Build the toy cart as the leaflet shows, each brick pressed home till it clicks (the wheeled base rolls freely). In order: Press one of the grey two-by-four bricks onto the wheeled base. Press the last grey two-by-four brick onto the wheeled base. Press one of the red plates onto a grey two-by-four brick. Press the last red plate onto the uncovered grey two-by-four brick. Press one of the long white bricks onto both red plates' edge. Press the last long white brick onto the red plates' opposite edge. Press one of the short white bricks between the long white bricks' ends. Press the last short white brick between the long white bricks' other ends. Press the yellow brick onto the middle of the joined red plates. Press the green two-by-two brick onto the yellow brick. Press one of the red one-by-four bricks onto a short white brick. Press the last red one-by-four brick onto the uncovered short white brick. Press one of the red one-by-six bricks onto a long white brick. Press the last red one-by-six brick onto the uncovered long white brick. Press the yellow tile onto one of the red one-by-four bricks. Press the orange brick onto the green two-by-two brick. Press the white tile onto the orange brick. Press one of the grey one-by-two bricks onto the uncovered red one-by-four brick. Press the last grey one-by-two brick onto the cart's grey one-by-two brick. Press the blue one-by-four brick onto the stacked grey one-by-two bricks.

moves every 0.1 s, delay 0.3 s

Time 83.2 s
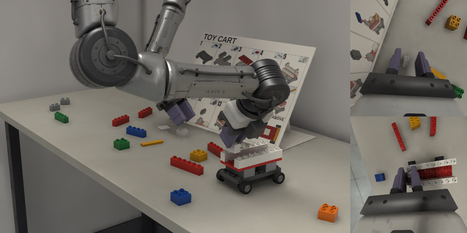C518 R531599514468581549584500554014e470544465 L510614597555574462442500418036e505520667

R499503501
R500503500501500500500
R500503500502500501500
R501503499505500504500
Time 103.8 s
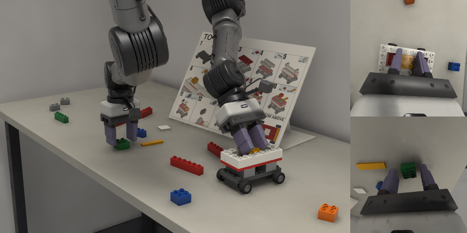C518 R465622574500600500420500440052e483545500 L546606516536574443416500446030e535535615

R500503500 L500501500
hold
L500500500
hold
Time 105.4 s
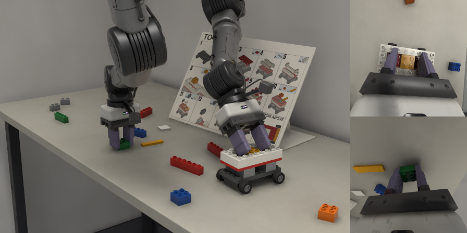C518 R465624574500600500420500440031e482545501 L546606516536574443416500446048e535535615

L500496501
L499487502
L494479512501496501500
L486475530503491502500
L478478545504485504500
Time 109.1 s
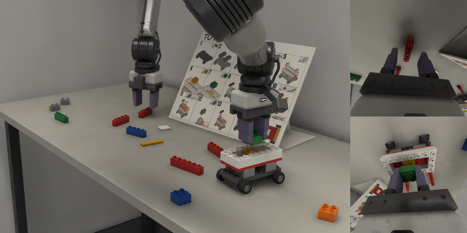C518 R545600519500600500416500446030e519519450 L478618648500600500589500453048e487499685

R499502500 L500501501500500500488
R499505499 L499504501
R499507499 L499507500
R500507500 L499507500
R500506500 L500506500
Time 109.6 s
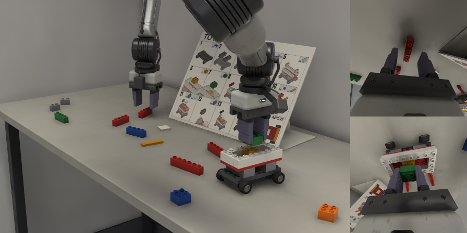C518 R545601519500600500416500446030e519519450 L478618649500600500588500453048e487499685

R500504500 L500506500
R500505500 L500505499
R501508500 L500505500
R500509499 L500504501
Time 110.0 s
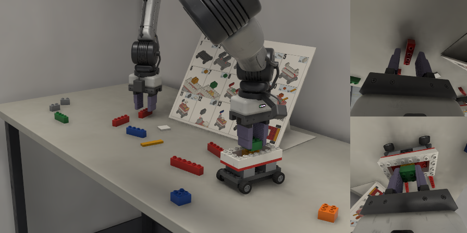C518 R544604519500600500416500446030e518520451 L478621649500600500588500453036e486502684

R499507499 L499504500
R498505498 L499503500
R497502498 L499502500
R498500498 L499501500
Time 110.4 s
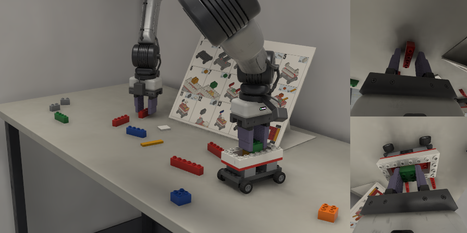C518 R545605519501600501416501446030e518520452 L478623649500600500588500453036e486503683

hold
hold
hold
hold
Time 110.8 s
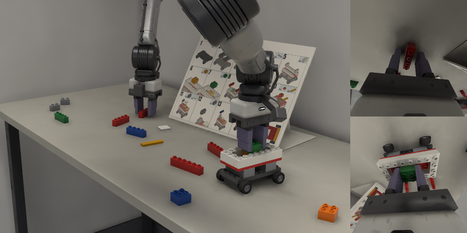C518 R544605519500600500416501446030e518520451 L477624648500600500589500453036e486504682

hold
hold
R500500500499500501517 L500500500500500500464
hold
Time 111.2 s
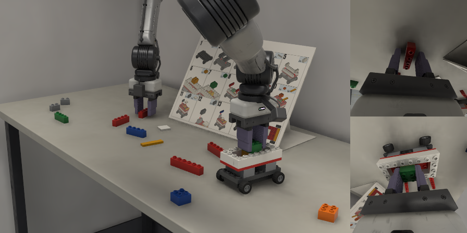C518 R544605519500600500416501446030e518520451 L477624649500600500589500453036e486504682

hold
hold
R500500500
hold
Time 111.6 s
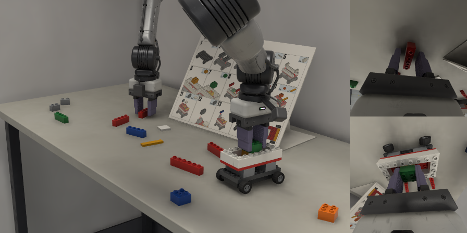C518 R544605519500600500416500446032e518520452 L478624649500600500588500453036e486504682

hold
hold
R500499500 L500499500
R500493500 L501491499
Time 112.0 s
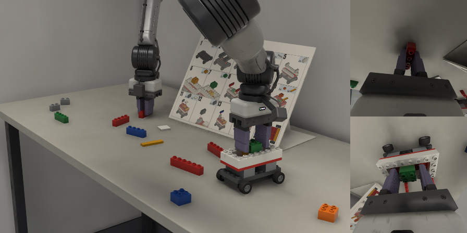C518 R544605519500600500416499446047e518520452 L477624649500600500589500453015e486504682

R499486499 L502481496
R495475497499500499500e504489487 L508469483500497500500
R487468493497499497500 L514462467500493500500
R476472485492497494500 L519464453500490500500
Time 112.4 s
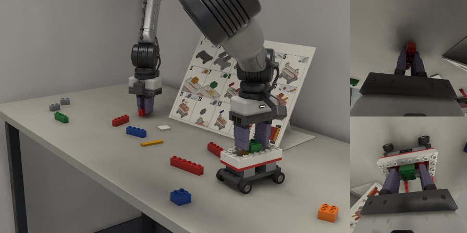C518 R544602519500600500416500446047e519519450 L478620648500600500588500453015e487501684

R466480479488495492500 L522470444500487500500
R460488476486495491500 L522476441500485500500e503520488
R459491475485495490500 L524479439500484500500
R459494476485494489500 L525482439500484500500
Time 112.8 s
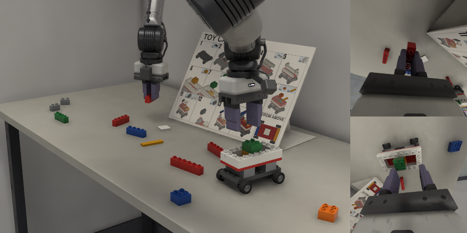C518 R535590513508599489418500442047e517515443 L485605630500600500594501467015e490499685

R459497476486494489500 L524484438500484500500
R460500477486494489500 L524487438500485499500
R460503476486494488500 L525488438500485499500
R461507477487495488500e475517501 L525489438499485500500
